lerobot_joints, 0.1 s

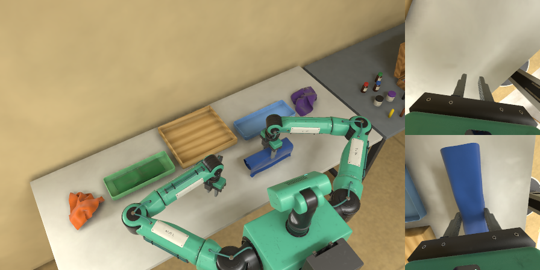R joints 95 52 -91 113 -87 91 -32, 533 -243 86, 1 0 -100, -100 -5 -1, 53. L joints 89 37 -82 122 92 -96 25, 461 113 91, 0 0 -100, -86 -51 0, 29. Torso joints 554. Base. Camera -326 536 1566, 58 -28 -77, -46 -89 -2
{"right_j1.pos": 95.1, "right_j2.pos": 52.4, "right_j3.pos": -91.4, "right_j4.pos": 113.0, "right_j5.pos": -86.7, "right_j6.pos": 91.1, "right_j7.pos": -32.4, "right_grip.pos": 48, "left_j1.pos": 88.7, "left_j2.pos": 37.3, "left_j3.pos": -82.4, "left_j4.pos": 121.6, "left_j5.pos": 92.3, "left_j6.pos": -96.5, "left_j7.pos": 24.8, "left_grip.pos": 26, "t1.pos": 554.4, "forward.pos": 0.0, "left.pos": 0.0, "turn_left.pos": 0.0}

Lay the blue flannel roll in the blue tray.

{"right_j1.pos": 95.3, "right_j2.pos": 53.9, "right_j3.pos": -90.9, "right_j4.pos": 109.8, "right_j5.pos": -87.7, "right_j6.pos": 91.1, "right_j7.pos": -37.2, "right_grip.pos": 43, "left_j1.pos": 88.7, "left_j2.pos": 37.3, "left_j3.pos": -82.4, "left_j4.pos": 121.6, "left_j5.pos": 92.3, "left_j6.pos": -96.5, "left_j7.pos": 24.8, "left_grip.pos": 26, "t1.pos": 554.5, "forward.pos": 0.0, "left.pos": -0.1, "turn_left.pos": 0.0}
